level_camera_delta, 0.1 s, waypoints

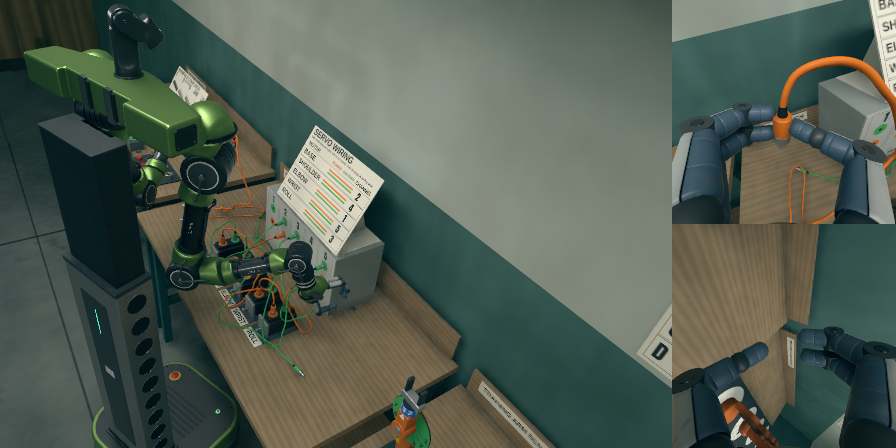R 143 1124 1132, 79 57 23, 47 -81 36, 30, tips 0 -24 129, 12 22 130, -12 23 130. L -291 978 1823, 93 17 33, 28 28 -92, 11, tips 0 12 126, 12 -16 130, -12 -15 130. Base. Camera 1359, 7 59 81, 99 -11 0

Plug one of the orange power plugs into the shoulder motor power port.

R501500500500499500501t500500500i500500500m500500500 L501553409494504498489t500482488i500516491m500517490 B499500500
